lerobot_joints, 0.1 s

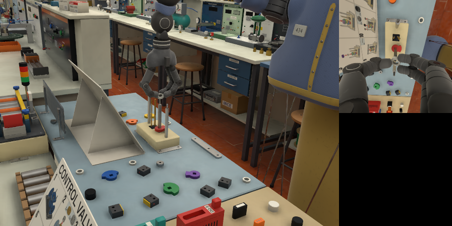R joints 115 40 -118 119 -71 11 -13, 666 -200 182, 0 0 -100, -100 0 0, 12, tips 0 -20 159, 15 14 159, -15 15 159. Torso joints 692. Base. Camera 1208 801 567, -47 -80 -37, -87 49 3
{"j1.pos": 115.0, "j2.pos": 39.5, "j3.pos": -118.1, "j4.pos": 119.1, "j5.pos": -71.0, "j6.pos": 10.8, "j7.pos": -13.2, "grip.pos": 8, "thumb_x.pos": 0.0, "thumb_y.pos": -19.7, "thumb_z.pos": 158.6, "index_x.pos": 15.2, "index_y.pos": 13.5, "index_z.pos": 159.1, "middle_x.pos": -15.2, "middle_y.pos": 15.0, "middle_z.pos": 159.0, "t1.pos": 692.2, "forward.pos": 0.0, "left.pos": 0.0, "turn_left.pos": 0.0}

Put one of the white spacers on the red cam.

{"j1.pos": 114.0, "j2.pos": 39.5, "j3.pos": -118.3, "j4.pos": 118.9, "j5.pos": -70.6, "j6.pos": 9.8, "j7.pos": -13.3, "grip.pos": 0, "thumb_x.pos": 0.0, "thumb_y.pos": -16.5, "thumb_z.pos": 156.4, "index_x.pos": 15.2, "index_y.pos": 11.6, "index_z.pos": 158.6, "middle_x.pos": -15.2, "middle_y.pos": 11.7, "middle_z.pos": 157.9, "t1.pos": 692.2, "forward.pos": 0.0, "left.pos": 0.0, "turn_left.pos": 0.0}
